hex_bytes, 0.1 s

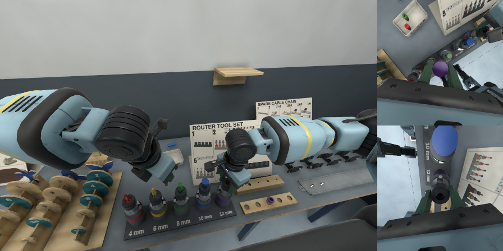R 145 459 259, 0 100 0, -44 0 90, 41. L -70 331 220, 17 95 26, 81 2 -58, 33. Base. Head -10 36. Camera 606, 0 58 81, 100 0 0

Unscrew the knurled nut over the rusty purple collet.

7FF8007F98017FF55CB81800800800800800800FF0800800800800800
